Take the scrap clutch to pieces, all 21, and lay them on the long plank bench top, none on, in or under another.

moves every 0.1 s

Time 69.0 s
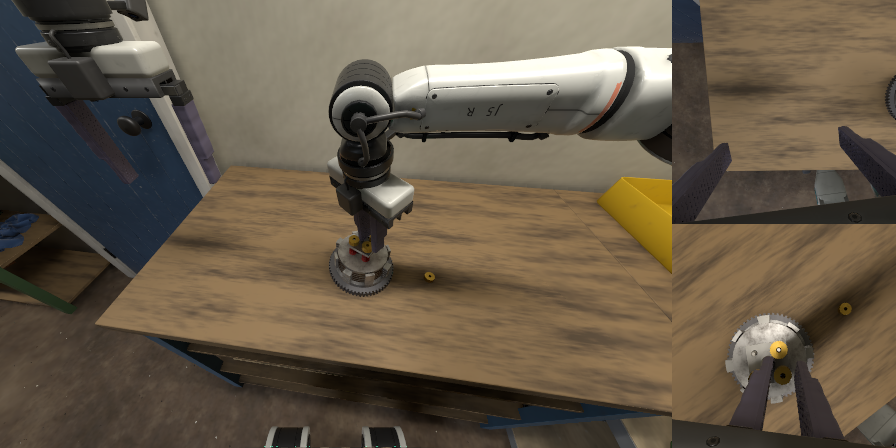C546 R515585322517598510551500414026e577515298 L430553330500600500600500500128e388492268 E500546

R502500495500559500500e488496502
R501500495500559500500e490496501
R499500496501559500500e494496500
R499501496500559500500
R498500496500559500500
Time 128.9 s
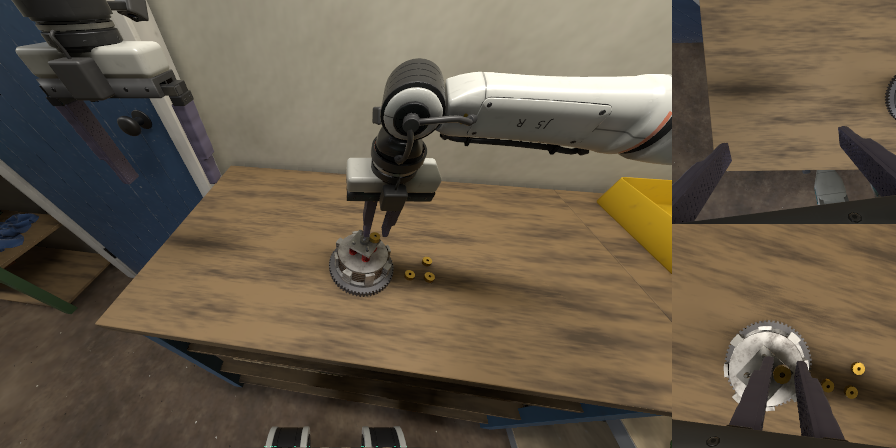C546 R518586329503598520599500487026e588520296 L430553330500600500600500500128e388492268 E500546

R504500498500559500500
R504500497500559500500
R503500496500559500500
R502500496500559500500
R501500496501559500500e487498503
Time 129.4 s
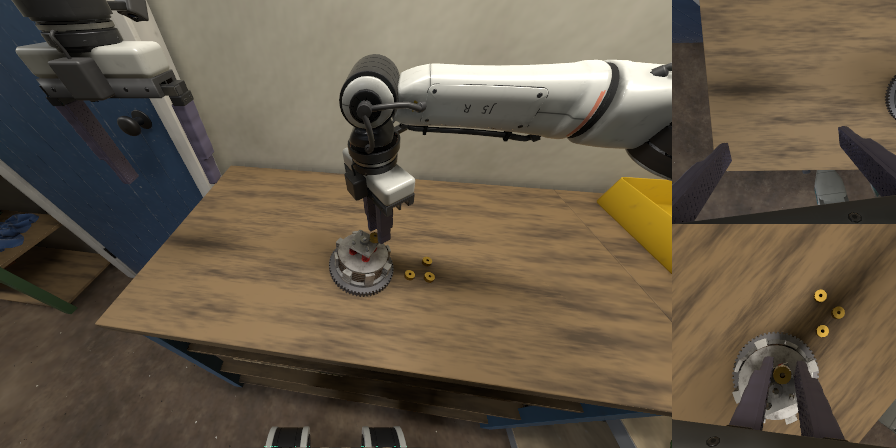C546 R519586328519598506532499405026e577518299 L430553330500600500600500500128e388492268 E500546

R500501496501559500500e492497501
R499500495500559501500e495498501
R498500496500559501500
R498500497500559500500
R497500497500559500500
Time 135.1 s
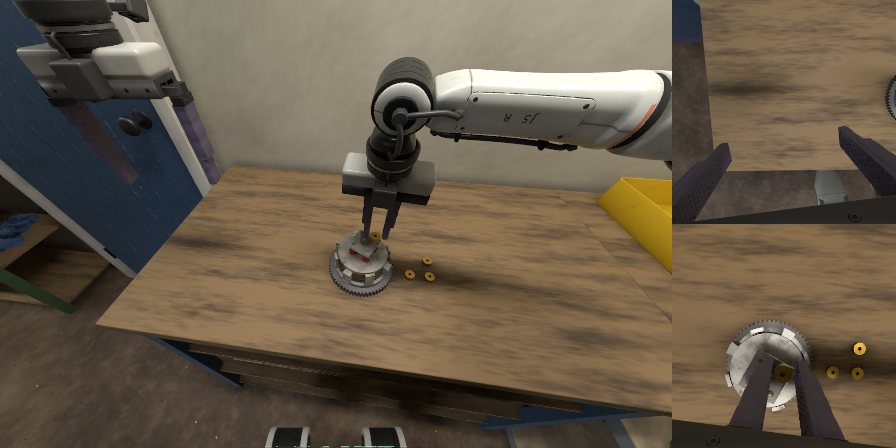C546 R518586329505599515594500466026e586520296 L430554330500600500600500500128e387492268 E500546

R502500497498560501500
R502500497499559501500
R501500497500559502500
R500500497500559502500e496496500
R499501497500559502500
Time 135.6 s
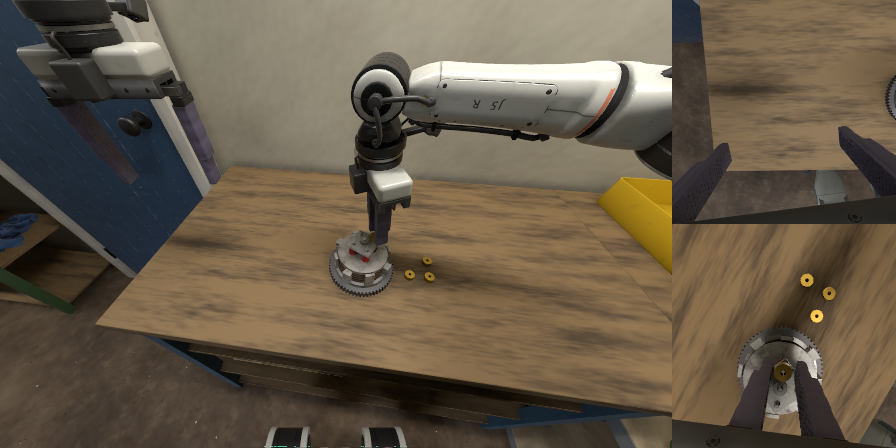C546 R519586327512599501510500400026e580518298 L430554330500600500600500500128e387492268 E500546

R499500498500559502500
R499500498501559502500
R498500499502559502500
R498501500502559502500e507494496
R498501500502559501500
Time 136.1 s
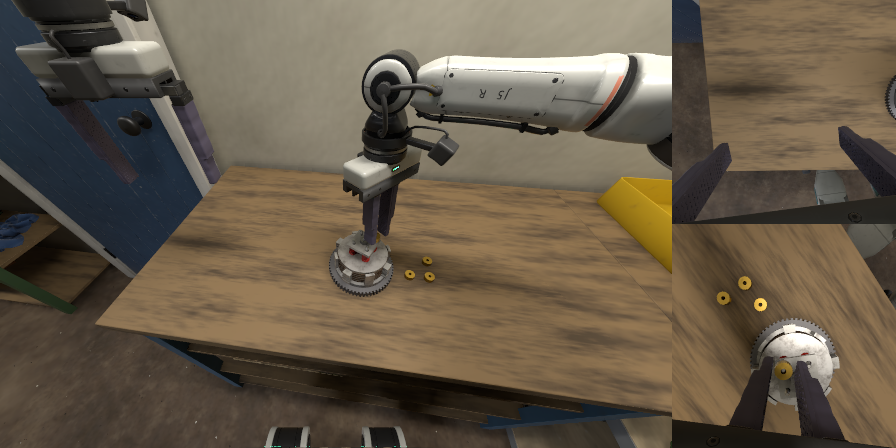C546 R518586327504600493415500447026e582516297 L430553330500600500600500500128e388492268 E500546

R498500500502559500500
R499500500502560500500
R499500501502560500500
R499500501502559499500
R499500501502559499500e501486495
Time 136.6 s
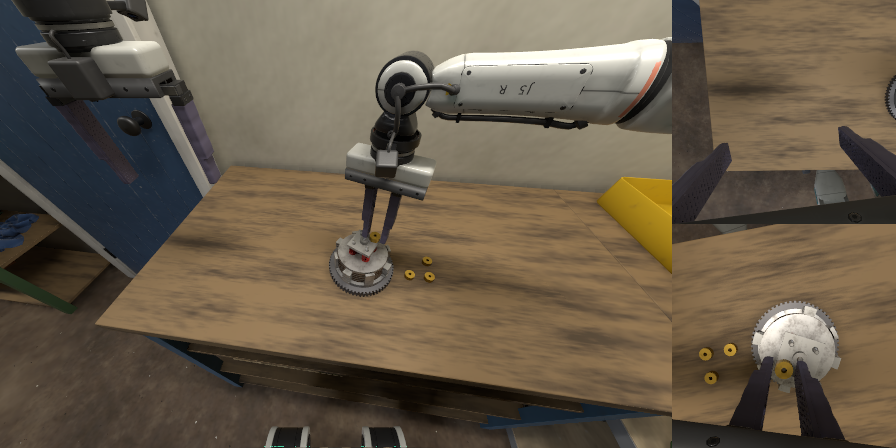C546 R517586327498600496416500554026e585512295 L430553330500600500600500500128e387492268 E500546

R500501501502559499500
R501500501501559498500
R501500500500559498500
R500500500500555498474
R500500500500535499500
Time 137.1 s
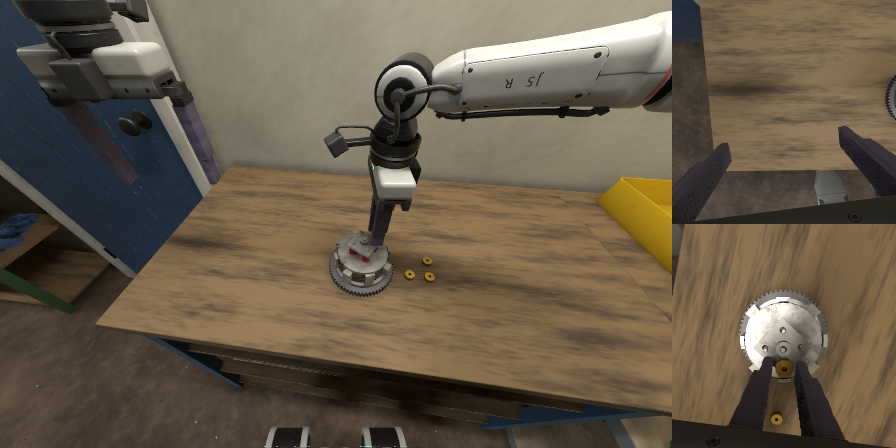C546 R517587327500600500509500600026e583506293 L430554330500600500600500500128e387492268 E500546

R500500500500508500500
R501500500500477500500
R500500500500453500500
R500500500500443500500e502508502
R500500500500441500500
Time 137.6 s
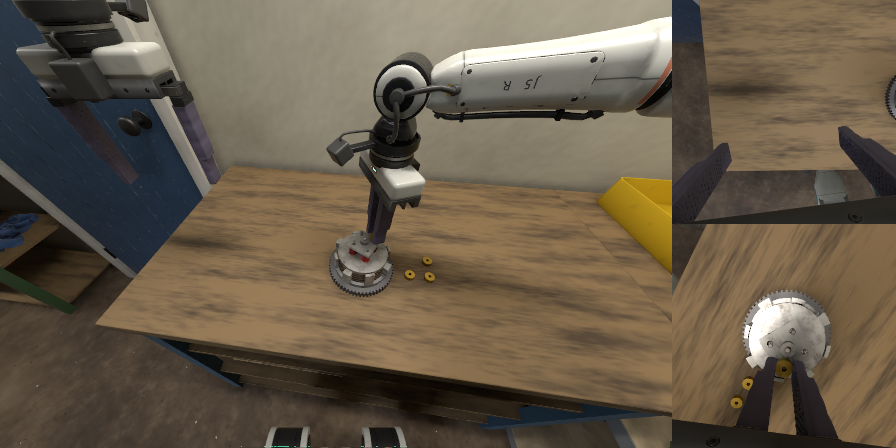C546 R517586327500600500463500593019e584508293 L430553330500600500600500500128e387492268 E500546

R500500500500440499500
R501500500500440500500
R501500500500441500500
R500500500500441500500
R500500500500441500500e501506502
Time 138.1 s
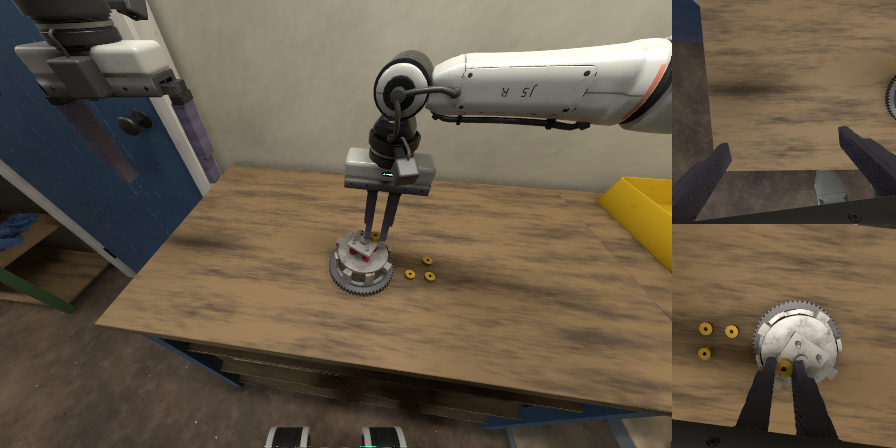C546 R517586327500600500400500506019e585513295 L430553330500600500600500500128e388492268 E500546

R500500500500441500500
R500500500500441500500
R500500500500440500500
R500500500500440500500
R500500500500441500500
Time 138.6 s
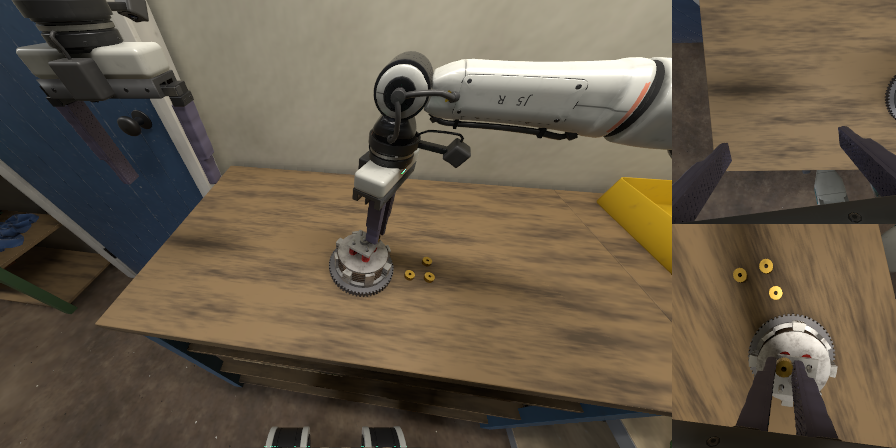C546 R517586327500600500451500413019e586518296 L430554330500600500600500500128e387492268 E500546

R500501500500441500500e500504501
R500501500500441500500
R500501500500440500500
R500501500500440500500
R500501500500441500500
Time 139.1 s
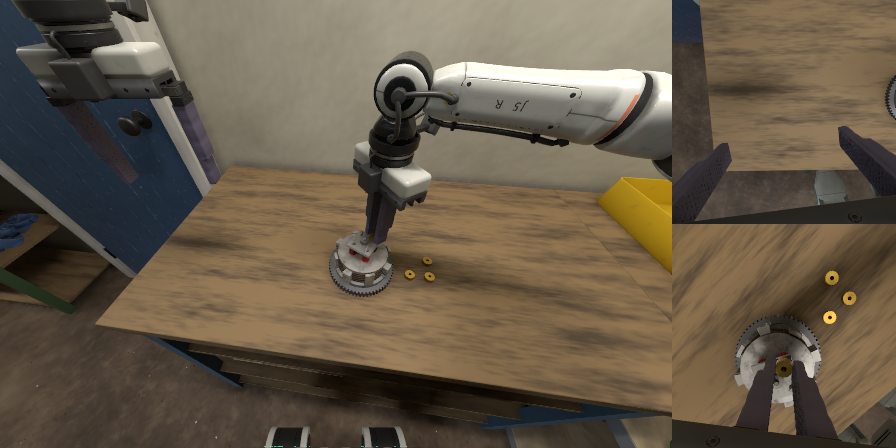C546 R517586327500600500557500418019e586521297 L430554330500600500600500500128e387492268 E500546

R500501500500441500500
R500501500500441500500e501503500
R500501500500440500500
R500501500500440500500
R500501500500441500500
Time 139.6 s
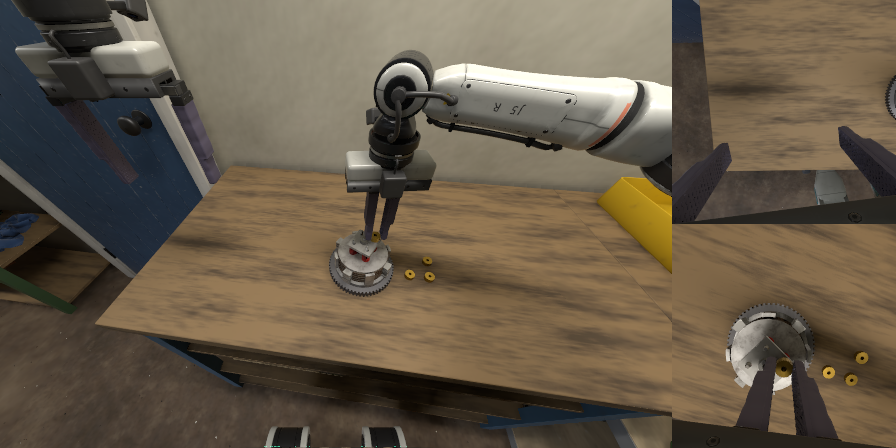C546 R517586327500600500599500515019e586524297 L430553330500600500600500500128e388492268 E500546

R500501500500441500500
R500501500500445500500
R500501500500465500500
hold
R501501500500498500500
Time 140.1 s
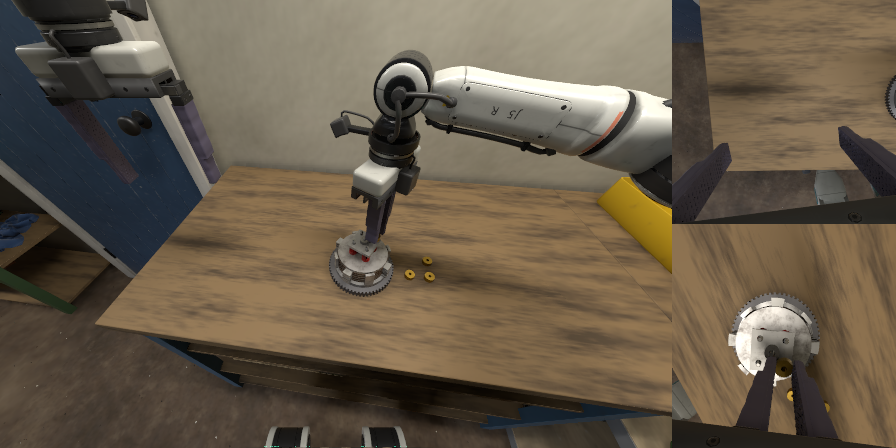C546 R517586327500600500562500579019e586526298 L430553330500600500600500500128e388492268 E500546

hold
hold
R501501500500500500510
R501501500500505500507
R501501500500525500500e501496499
R500501500500547500500
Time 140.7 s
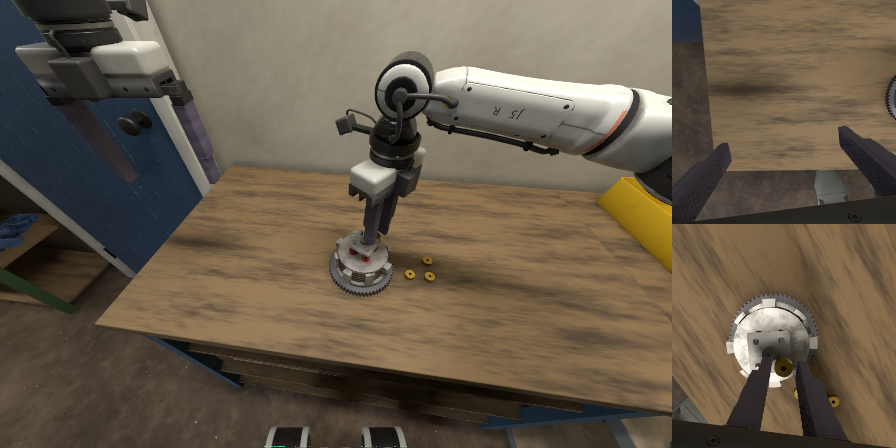C546 R518586327500600500579500561029e586525297 L430553330500600500600500500128e388492268 E500546

R499500500500557500500
R499499500500559500500
R500499500500560500500e499492499
R500500500500560500500
R500500500500559501500
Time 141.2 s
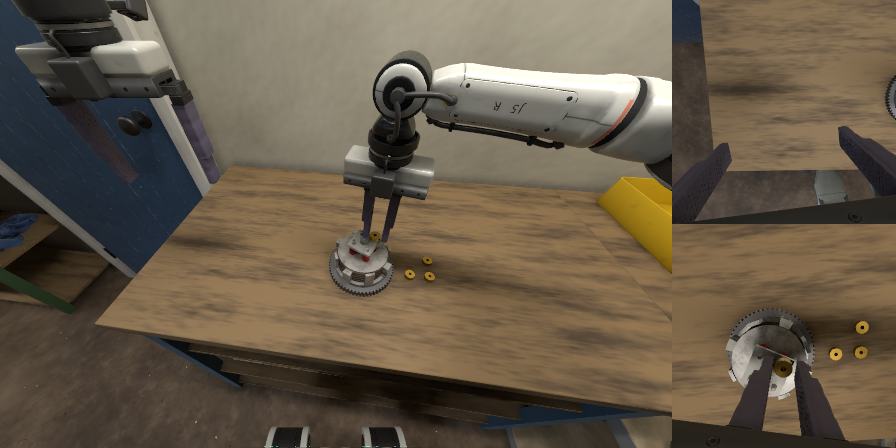C546 R517586327500600500589500455026e586522297 L430553330500600500600500500128e388492268 E500546

R500500500500559501500
R500500500500559500500
R500500500500559500500e498491499
R500500500500559500500
R500500500500560500500
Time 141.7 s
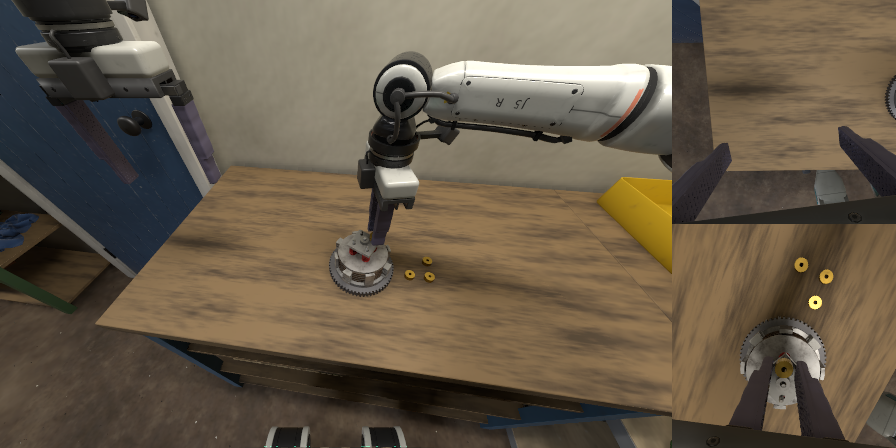C546 R517587327500600500499500400026e586519296 L430553330500600500600500500128e388492268 E500546

R500500500500560500500
R500500500500559500500
R500500500500559500500e499491498
R500499500501559500500
R500499500501559500500
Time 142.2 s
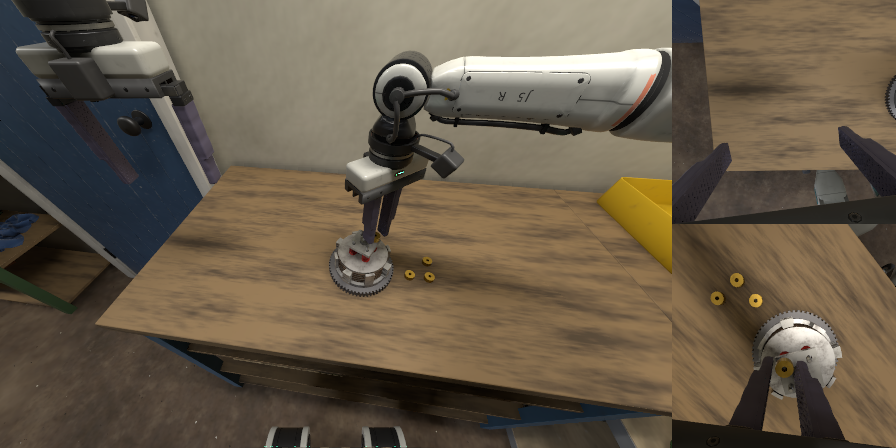C546 R517586327500600500410500457026e585515296 L430553330500600500600500500128e388492268 E500546

R500500500500559500500
R500500500500560500500
R500501500500560500500e498490497
R500500500500559500500
R500500500500559500500
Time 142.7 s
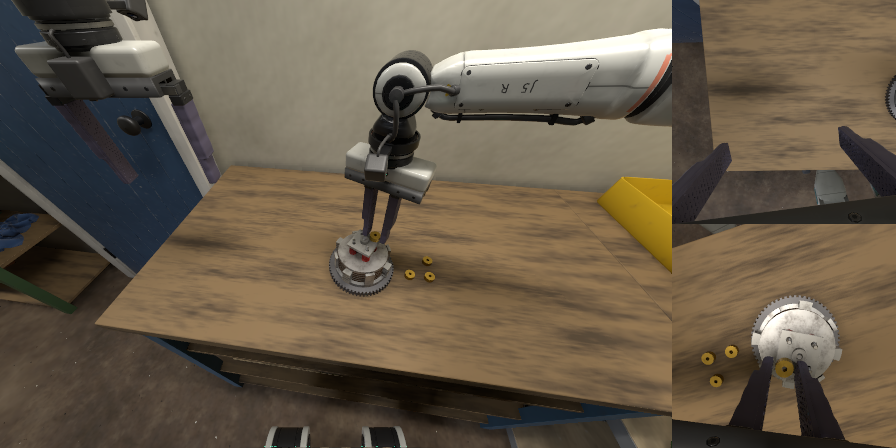C546 R517586327500600500422500563026e584511294 L430553330500600500600500500128e388492268 E500546

R500500500500559500500
R500500499500559500500
R500500500500559500500
R500500500500555500474e496488497
R499500500500534500500
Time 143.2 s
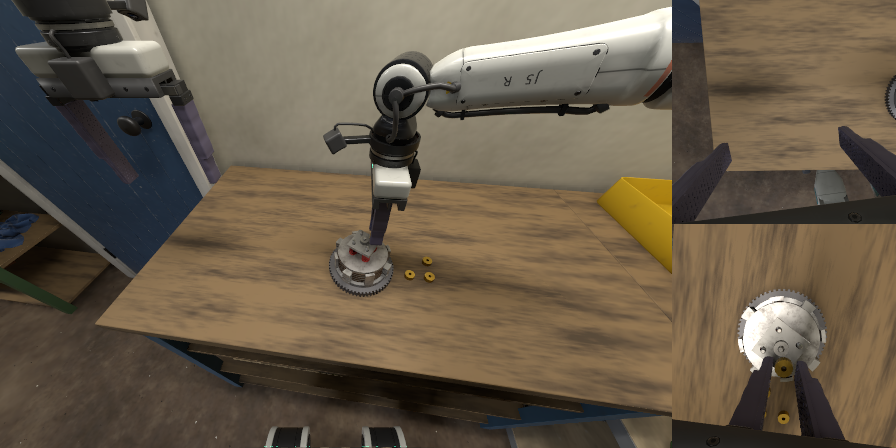C546 R517587327500600500515500599026e583506293 L430553330500600500600500500128e388492268 E500546

R500500500500508500500
R500500500500477500500
R500500500500453500500
R500500500500443500500
R500500500500441500500
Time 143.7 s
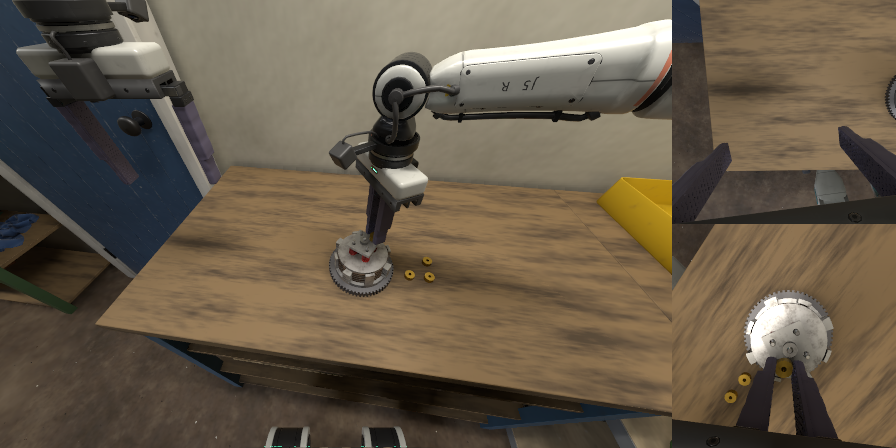C546 R517587327500600500453500588019e584508294 L430554330500600500600500500128e387492268 E500546

R500500500500440500500
R500500500500441500500
R500500500500441500500e503507501
R500500500500441500500
R500500500500440500500
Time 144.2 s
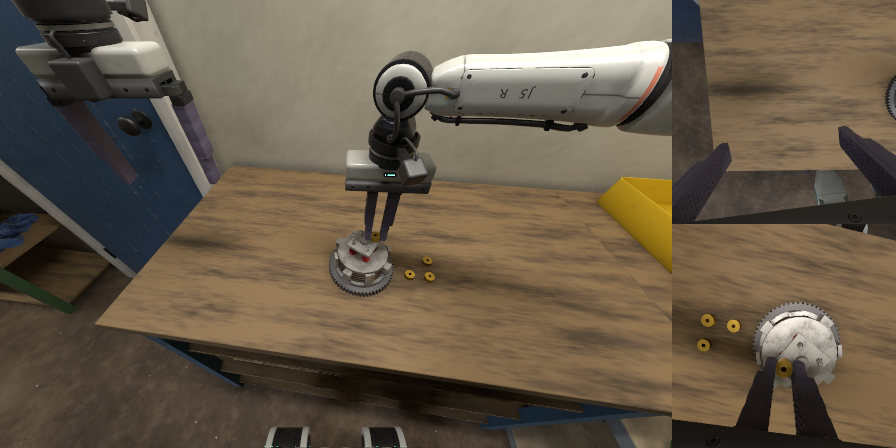C546 R517586327500600500400500496019e585513295 L430553330500600500600500500128e387492268 E500546

R500500500500440500500
R500500500500441500500
R500500500500441500500e501505501
R500500500500441500500
R500500500500441500500
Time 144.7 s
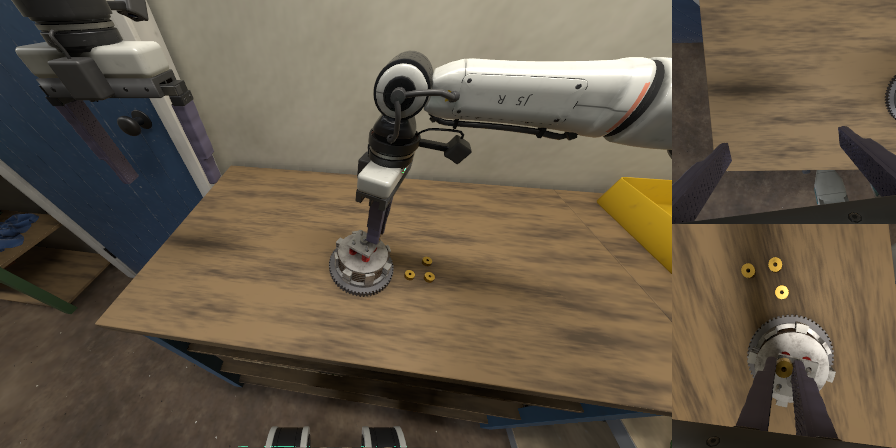C546 R517586327500600500460500408019e586518296 L430553330500600500600500500128e387492268 E500546

R500500500500440500500
R500500500500440500500
R500500500500441500500e500504501
R500501500500441500500
R500501500500441500500
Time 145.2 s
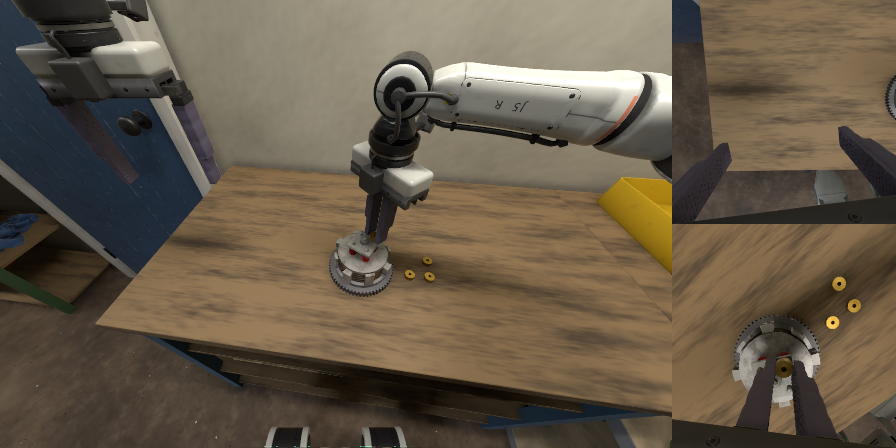C546 R517586327500600500565500424019e586521297 L430553330500600500600500500128e388492268 E500546

R500501500500440500500
R500501500500440500500
R500501500500441500500e501503500
R500501500500441500500
R500501500500441500500
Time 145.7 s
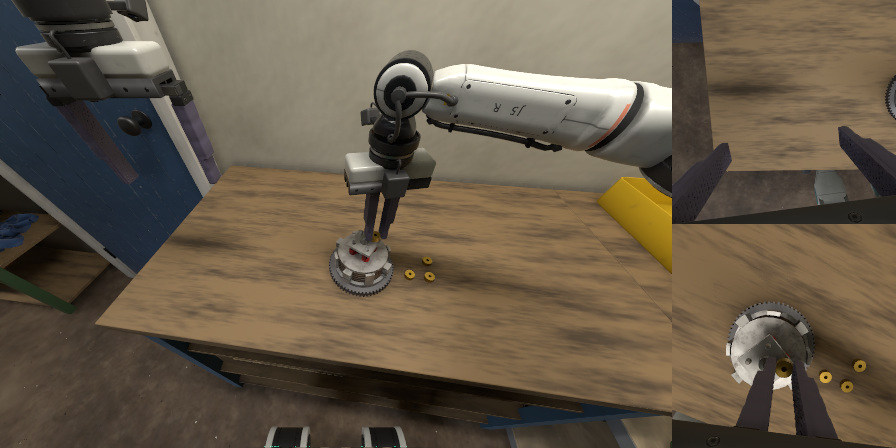C546 R517586327500600500597500526019e586524297 L430553330500600500600500500128e388492268 E500546

R501501500500440500500
R501501500500444500500
R501501500500466500500
R501501500500488500500
hold
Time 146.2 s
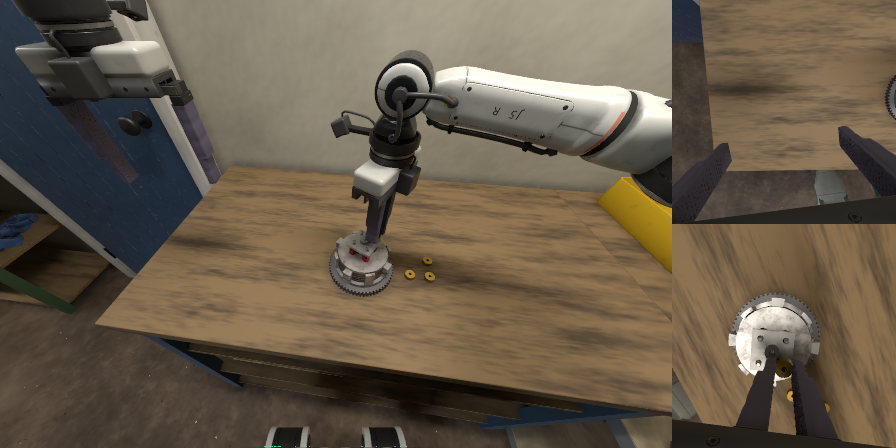C546 R517586327500600500561500579019e586526298 L430553330500600500600500500128e388492268 E500546

hold
R501500500500501500510
R501500500500505499507
R501500500500525499500
R499499500500547500500e500493499
R499499500500557501500
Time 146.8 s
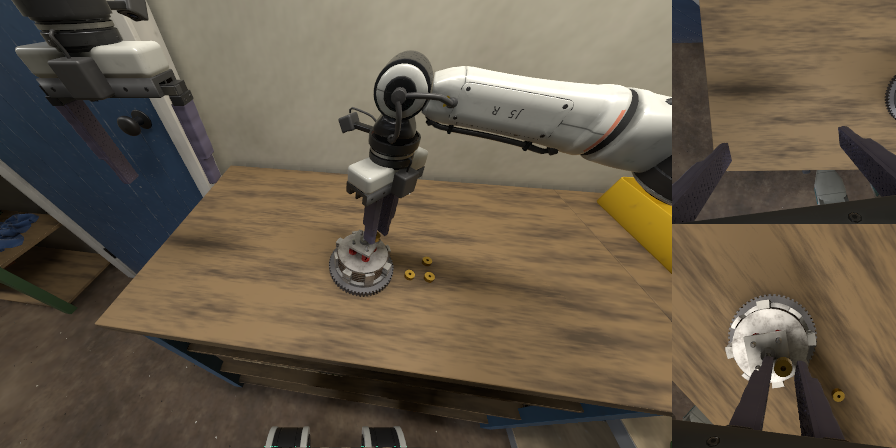C546 R517586327500600500586500552026e586525297 L430553330500600500600500500128e387492268 E500546

R500500500500559500500
R500500500500559500500
R499500500500559500500
R500500500500559500500e501492498
R500500500500559500500
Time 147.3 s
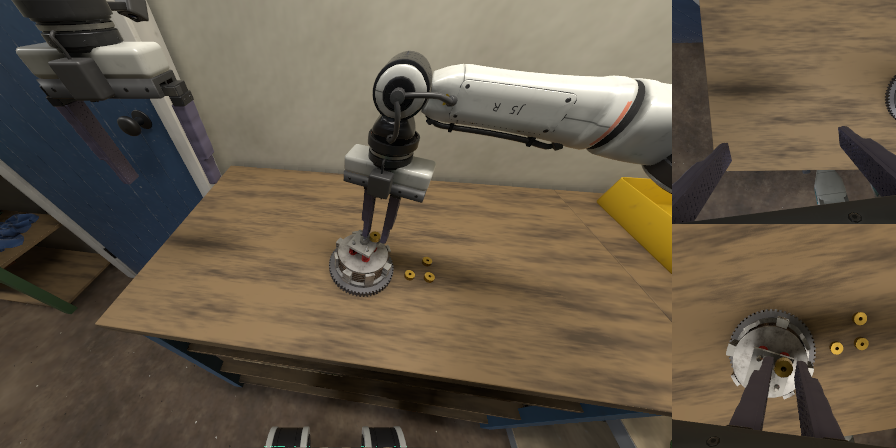C546 R517586327501600500584500446026e586522297 L430554330500600500600500500128e387492268 E500546

R500500500500560501500
R500500500500560501500
R500500500500559500500
R500500500500559500500
R500500500500559500500e499491498
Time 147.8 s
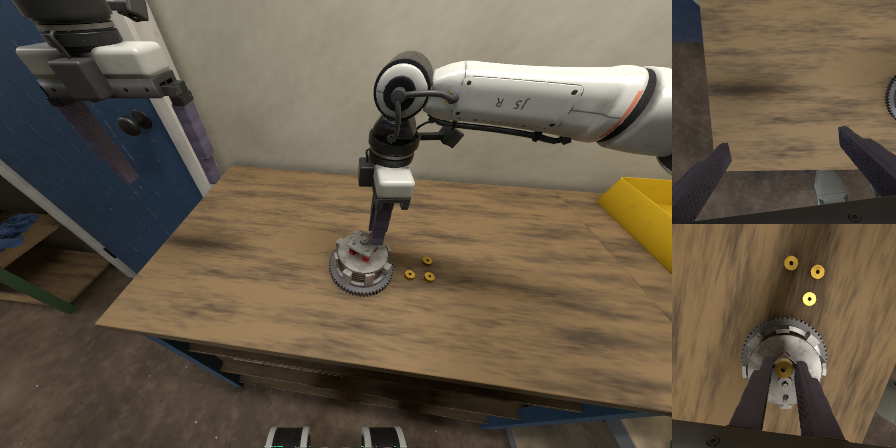C546 R517586327500600500488500401026e586520296 L430553330500600500600500500128e388492268 E500546

R500499500500559500500
R499500500500559500500
R500500500500560500500
R500500500500560500500
R500500500500559500500e498490498
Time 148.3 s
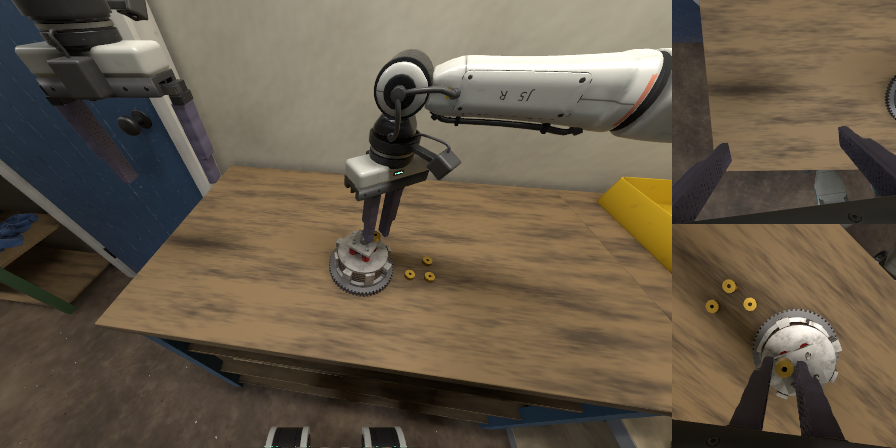C546 R517586327500600500405500468026e585515295 L430553330500600500600500500128e388492268 E500546

R500500500500559500500
R500500500500559500500
R500500500500559500500
R500500500500559500500
R500500500500559500500e496488497
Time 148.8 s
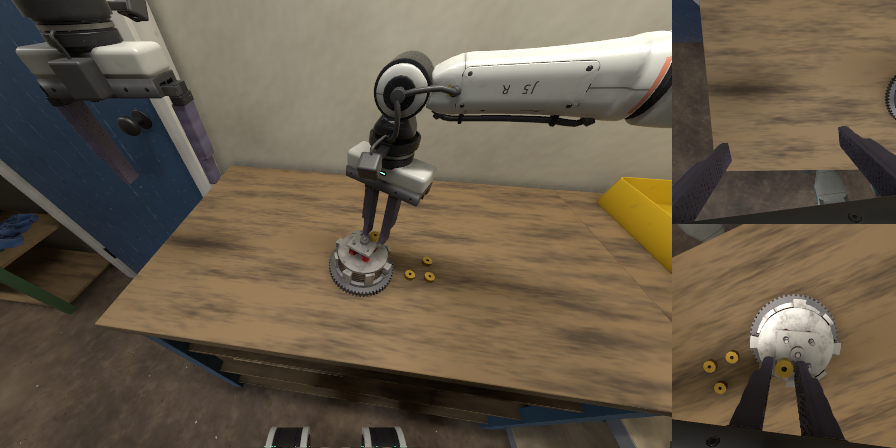C546 R517586327500600500430500571026e585511294 L430553330500600500600500500128e388492268 E500546

R500500500500555500474
R500500500500535500500
R500500499500508500500
R500500500500477500500
R500500500500453500500
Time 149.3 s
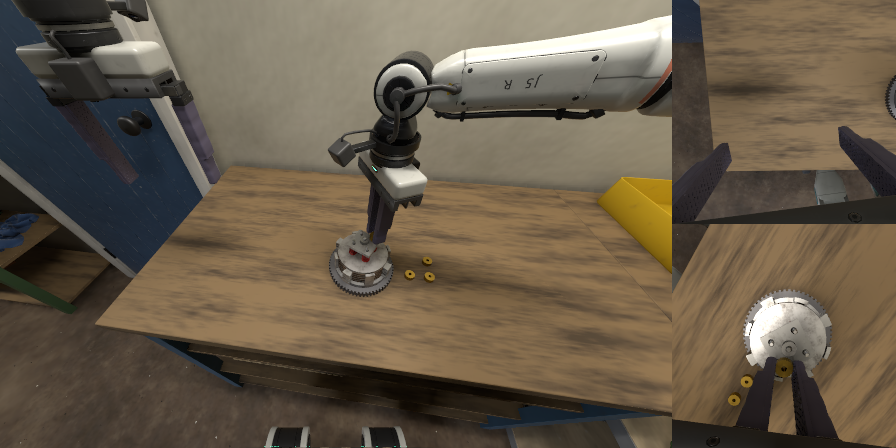C546 R517586327500600500461500592020e584508293 L430553330500600500600500500128e387492268 E500546

R500500500500443500500
R500500500500441500500
R500500499500440500500
R500500499500440500500
R500500499500441500500e501505501
